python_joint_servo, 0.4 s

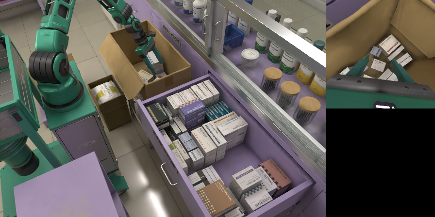R joints -53 52 -30 119 3 11 -95, 773 87 619, 27 -34 -90, -78 -63 0, 86. Camera 357 -996 1617, 23 60 -77, 89 -44 -8
arm.servo_j([-0.927, 0.899, -0.517, 2.070, 0.059, 0.192, -1.661])
arm.gripper.move(0.086)

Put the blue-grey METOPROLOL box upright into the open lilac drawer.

arm.servo_j([-0.772, 1.009, -0.492, 1.949, -0.052, 0.167, -1.725])
arm.gripper.move(0.083)
